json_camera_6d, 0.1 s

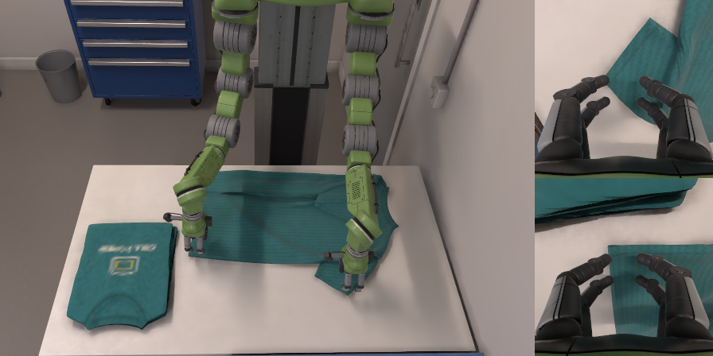R -218 203 1533, -2 66 75, 6 -75 66, 34, tips 18 -24 147, 18 25 147, -18 25 146, -18 -25 146. L 244 298 1464, -3 66 75, -3 -75 66, 41, tips 19 28 147, 18 -28 147, -18 -29 147, -18 29 147. Base. Camera 1336, 3 -66 -75
{"right": {"position": [-0.218, 0.203, 1.533], "rotation": [-0.998, -0.062, 0.022, 0.061, -0.749, 0.659], "gripper": 0.034, "thumb": [0.018, -0.024, 0.147], "index": [0.018, 0.025, 0.147], "middle": [-0.018, 0.025, 0.146], "ring": [-0.018, -0.025, 0.146]}, "left": {"position": [0.244, 0.298, 1.464], "rotation": [-0.999, 0.003, -0.038, -0.027, -0.748, 0.663], "gripper": 0.041, "thumb": [0.019, 0.028, 0.147], "index": [0.018, -0.028, 0.147], "middle": [-0.018, -0.029, 0.147], "ring": [-0.018, 0.029, 0.147]}, "base": [0.000, 0.000, 0.000]}

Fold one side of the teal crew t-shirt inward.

{"right": {"position": [-0.218, 0.206, 1.540], "rotation": [-0.998, -0.063, 0.023, 0.062, -0.749, 0.660], "gripper": 0.033, "thumb": [0.018, -0.025, 0.147], "index": [0.018, 0.026, 0.147], "middle": [-0.018, 0.026, 0.146], "ring": [-0.018, -0.025, 0.146]}, "left": {"position": [0.241, 0.299, 1.472], "rotation": [-0.999, 0.003, -0.038, -0.027, -0.748, 0.663], "gripper": 0.041, "thumb": [0.019, 0.029, 0.147], "index": [0.018, -0.028, 0.147], "middle": [-0.018, -0.029, 0.147], "ring": [-0.018, 0.029, 0.147]}, "base": [0.000, 0.000, 0.000]}
